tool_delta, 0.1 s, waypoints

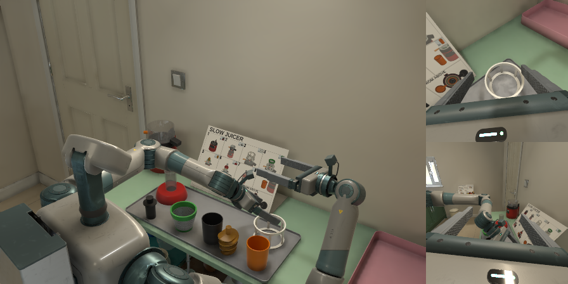R 197 652 1089, -75 7 66, 67 14 73, 128. L 213 925 1217, 69 66 28, 37 0 -93, 128. Camera 1057, 0 46 89, 100 -1 0

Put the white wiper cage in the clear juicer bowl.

R500500500500500500500 L499521509497501502500
